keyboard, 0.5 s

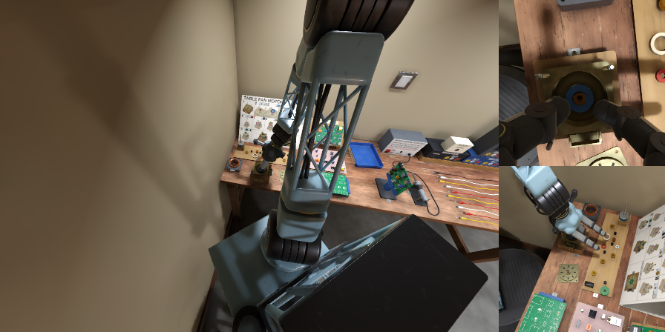R 76 724 564, -27 96 11, 38 0 93, 22, tips 0 -24 176, 30 124 157, 0 22 178, -30 124 157. Base. Camera 836, 0 80 60, 100 0 0

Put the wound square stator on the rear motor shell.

> a1 r28 k5 l12
